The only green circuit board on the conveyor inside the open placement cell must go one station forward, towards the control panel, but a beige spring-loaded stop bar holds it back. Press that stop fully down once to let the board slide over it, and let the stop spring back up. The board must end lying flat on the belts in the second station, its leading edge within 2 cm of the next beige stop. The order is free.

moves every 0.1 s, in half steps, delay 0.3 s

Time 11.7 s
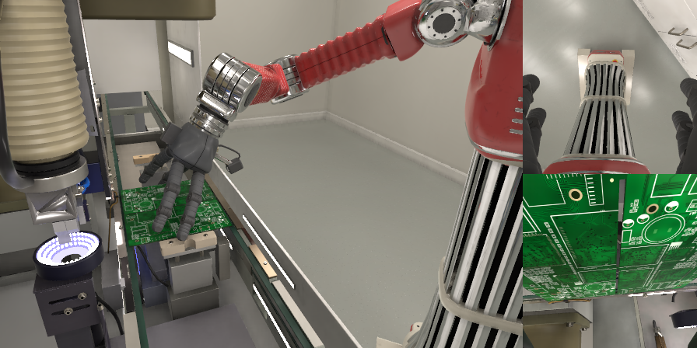C524 R458575384448582474537495407126t518404632i518599631m482595633r482406633e516539476 L600519333500600500408500539126t518574647i518426647m482426647r482574647e678472310

R496500514i500494503
hold
hold
hold
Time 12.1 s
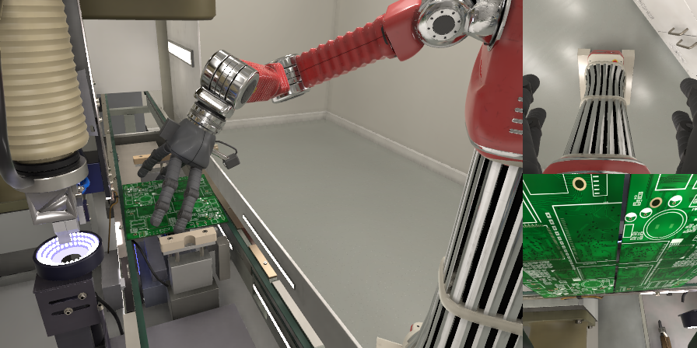C524 R457574388447582477537499407126t518404632i518597632m482595633r482406633e516537478 L600520333500600500408500539126t518574647i518426647m482426647r482574647e678472310

R501502502503500501500
R503502496500500500500
R502504495500500500500
R502506495
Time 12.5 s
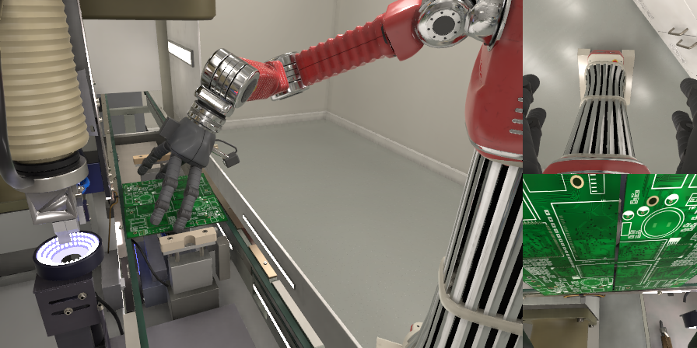C524 R457574388447582477537499407126t518404632i518595633m482595633r482406633e516537478 L600519333500600500408500539126t518574647i518426647m482426647r482574647e678472310

R502506499
R501506502t500501500i500498501
R497504504501498502500i500499500
R494502506503496501500t501502501
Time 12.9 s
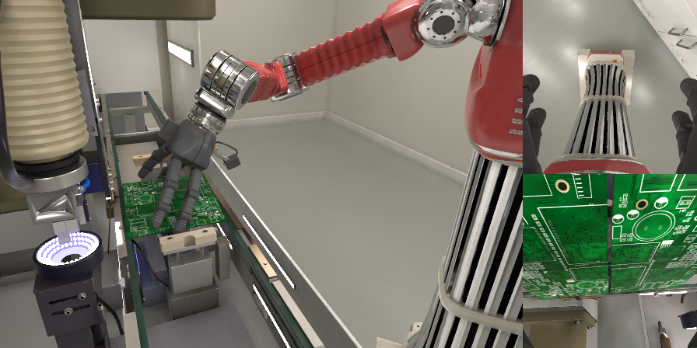C524 R458574387447582477537498407126t518403631i518593634m482595633r482406633e515537477 L600519333500600500408500539126t518574647i518426647m482426647r482574647e678472310

R493500508504496503500t501502501i500500501
R493498508505496502500i500501500
R492498511505496502500t500502501
R493496513
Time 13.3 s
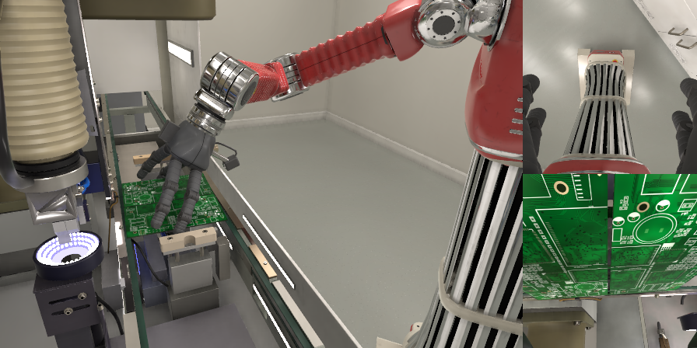C524 R457575387447582477539499408126t519404631i518594633m482595633r482406633e516537477 L600519333500600500408500539126t518574647i518426647m482426647r482574647e678472310

Rt499500500
R498498505t500499500i500497502
Rt500499500
hold
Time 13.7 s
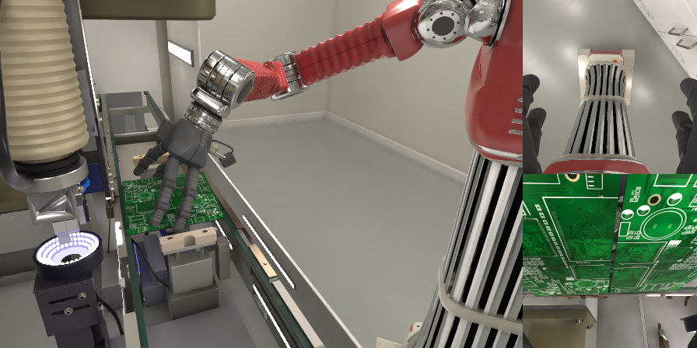C524 R456574389448582477540500408126t519405632i518597632m482595633r482406633e516537478 L600519333500600500408500539126t518574647i518426647m482426647r482574647e678472310

Rt500502501i500499500m500499500r500501500
Rt500503502i500496503m500496503r500504503
R501498502498498501500t500506504i500491506m500491506r500509506
Rt500501501i500497502m500501500r500499500
R499500503r500497498
R497500502
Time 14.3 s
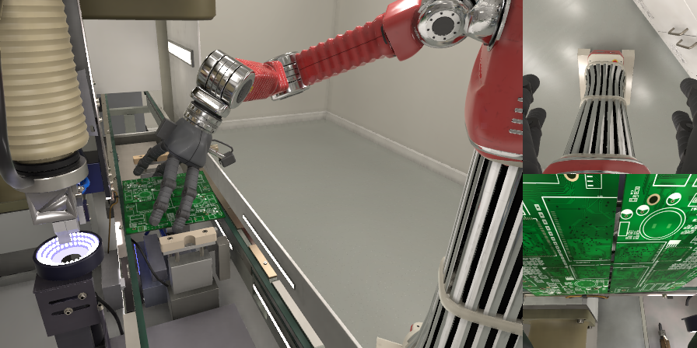C524 R455574389447582477541500409126t519406633i518596633m482591636r482409636e516537478 L600519333500600500408500539126t518574647i518426647m482426647r482574647e678472310

R496498505503496501500i500496502m500502498
R494498506503494501500i500495502
R494498506i500495503
R495498507500496500500i500496502
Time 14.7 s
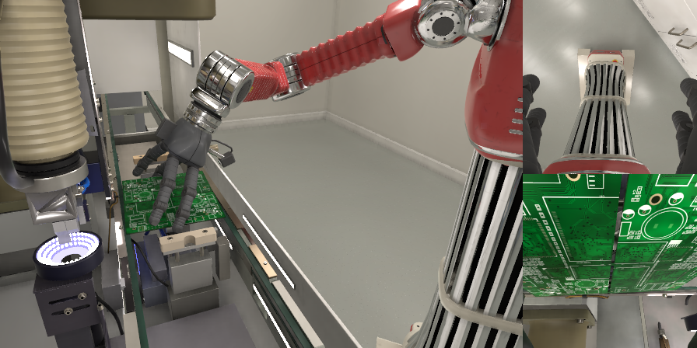C524 R455574389448582476542500409126t519406633i518596632m482594634r482407634e516537479 L600519333500600500408500539126t518574647i518426647m482426647r482574647e678472310

hold
Rt500502502i500496502
hold
hold
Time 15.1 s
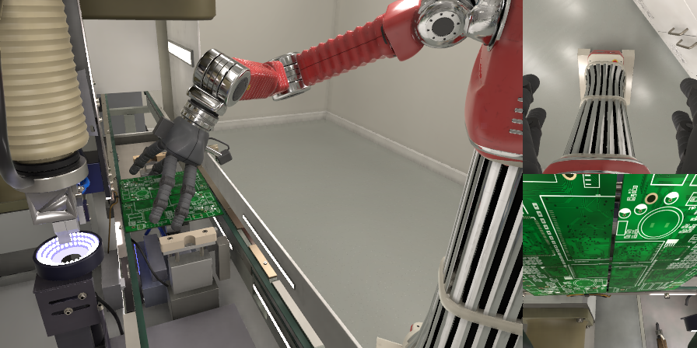C524 R454574390449582475544500410126t519405632i518594633m482594634r482406634e517537480 L600519333500600500408500539126t518574647i518426647m482426647r482574647e678472310

Rt500503502
R497498504i500498501m500502499r500498499
R494498517t500502501i500499501
R488498532t500503501
R481496545497500499500t500500499i500502499m500503498r500497498
R477494554t500499498e525510528
R477494566497504499500t500498498i500502499m500502499e528510530
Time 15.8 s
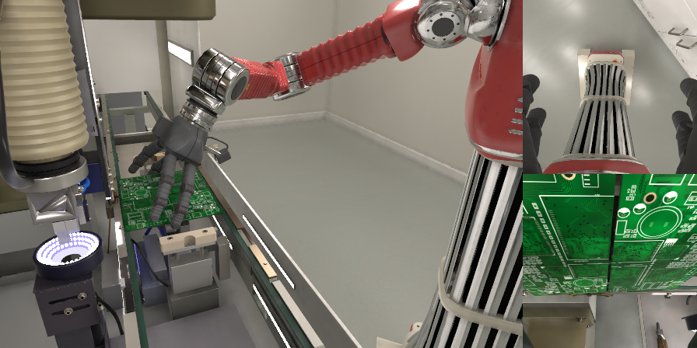C524 R453574392449582475544500410126t518405632i518595633m482595633r482405633e519538481 L600519333500600500408500539126t518574647i518426647m482426647r482574647e678472310

R478492572501510502500e527508528
R482488567506510503500t500498499
R484486557512508505500
R488488544510506506500t500499500
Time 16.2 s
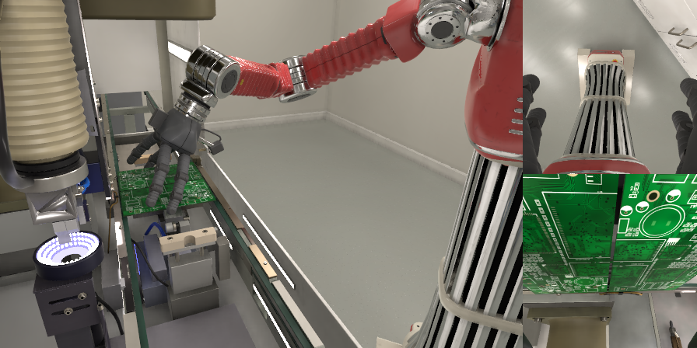C524 R449573404449582474543498410126t518404631i518597632m482598632r482403632e524541487 L600519333500600500408500539126t518574647i518426647m482426647r482574647e678472310

R489494534506504503500
R493498524
R492498518503500501500
R495498512
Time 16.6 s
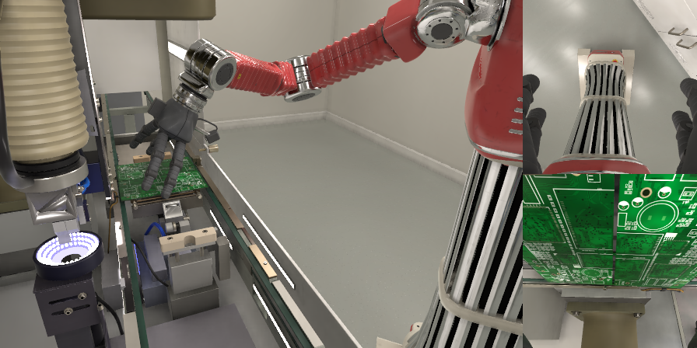C524 R446571415445582482538505408126t518402630i518598631m482598631r482403632e526540490 L600519333500600500408500539126t518574647i518426647m482426647r482574647e678472310

hold
R499498503
hold
hold
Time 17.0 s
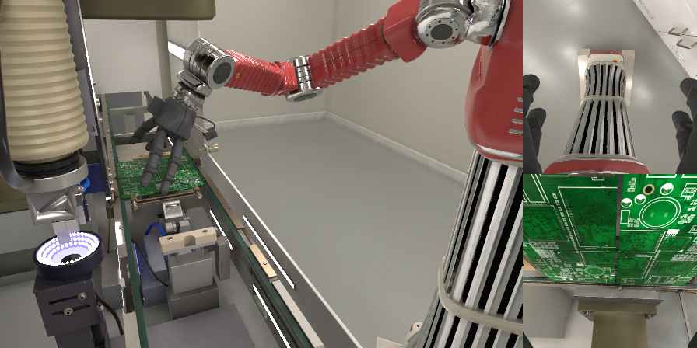C524 R444572418445582483538506408126t519403630i518598631m482598631r482403632e527541491 L600519333500600500408500539126t518574647i518426647m482426647r482574647e678472310

hold
R504490500
R512482500497500499500
R523472501494500497500
R537466505491500496500t500499499i500501499m500501499r500498499
R559464508492500498500t500496497i500504497m500504497r500495497e531510522
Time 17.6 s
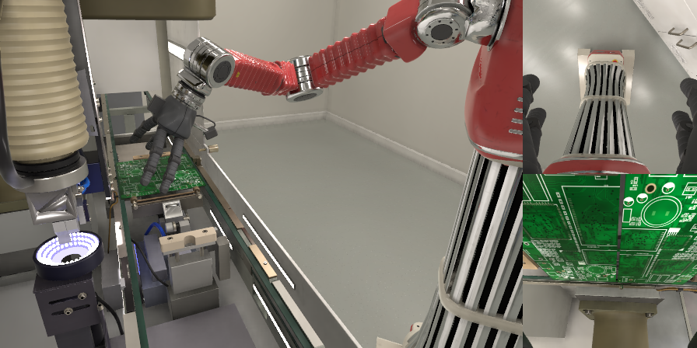C524 R445570418445582483538506408126t518403630i518598631m482598631r482403632e527541491 L600519333500600500408500539126t518574647i518426647m482426647r482574647e678472310

R579468511
R595466514
R598464516
R584466515
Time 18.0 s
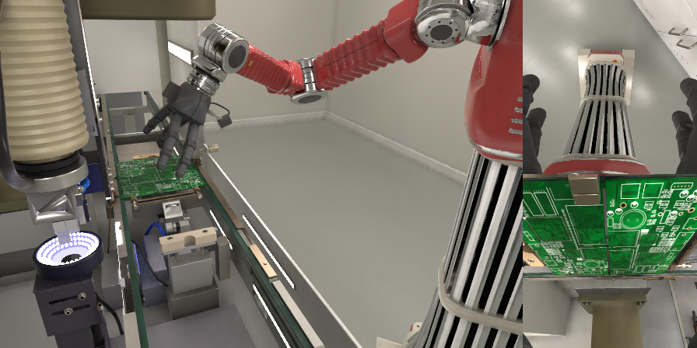C524 R456564419446582478538500407126t519400628i518600630m482600630r482398629e533543495 L600519333500600500408500539126t518574647i518426647m482426647r482574647e678472310

R563472511e523502517
R533484507
hold
hold
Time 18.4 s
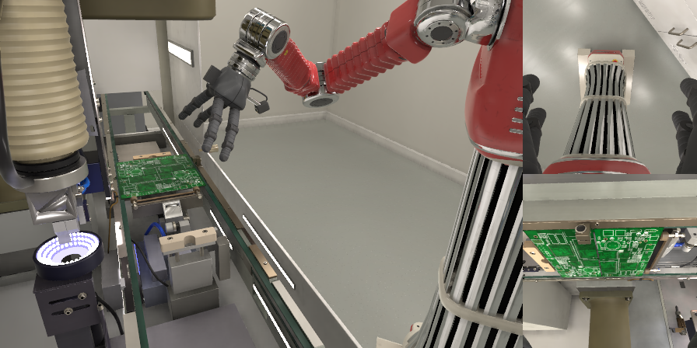C524 R473557422446581478538500407126t519399627i518600630m482601630r482398629e540546499 L600519333500600500408500539126t518574647i518426647m482426647r482574647e678472310

R500498500
hold
hold
R500498500
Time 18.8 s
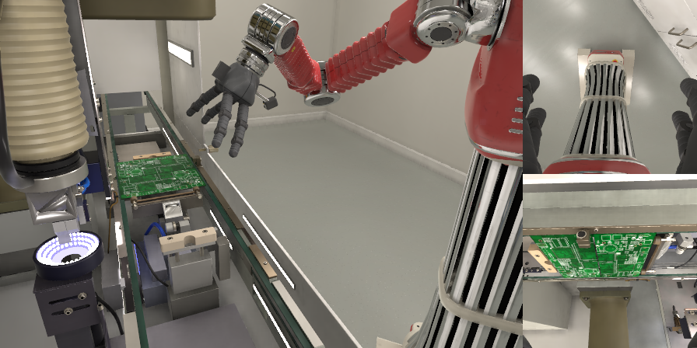C524 R475557422447582478538500407126t519399627i518600630m482601630r482398629e541545500 L600519333500600500408500539126t518574647i518426647m482426647r482574647e678472310

hold
R502498499
hold
hold
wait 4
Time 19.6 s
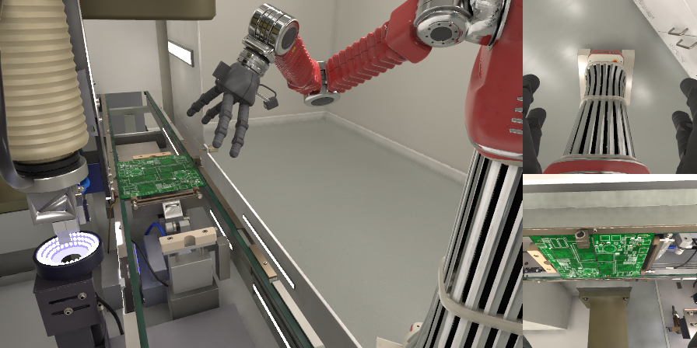C524 R475557422447582479538500407126t519399627i518600630m482601630r482398629e541545499 L600519333500600500408500539126t518574647i518426647m482426647r482574647e678472310

hold
hold
hold
hold
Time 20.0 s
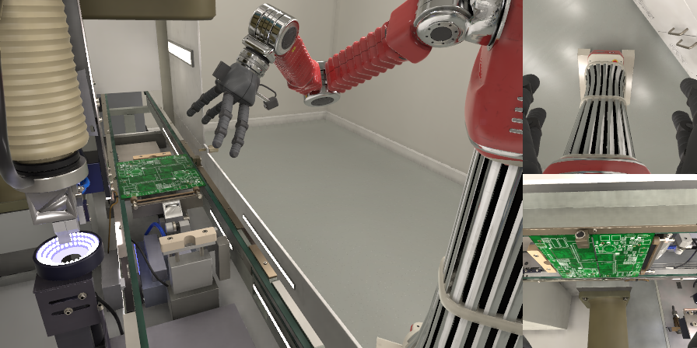C524 R475557422447582478538500407126t519399627i518600630m482601630r482398629e541545499 L600519333500600500408500539126t518574647i518426647m482426647r482574647e678472310

hold
hold
hold
hold
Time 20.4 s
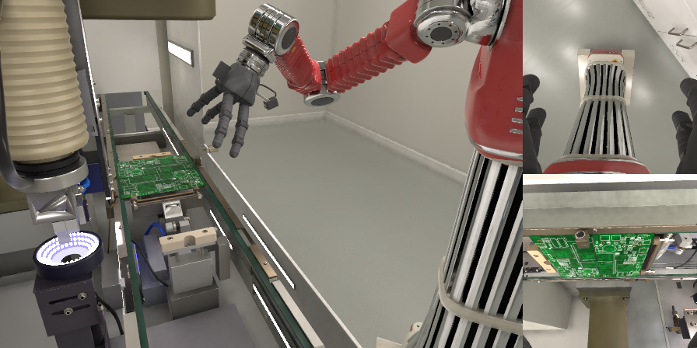C524 R475557422447582478538500407126t519399627i518600630m482601630r482398629e541545499 L600519333500600500408500539126t518574647i518426647m482426647r482574647e678472310

done
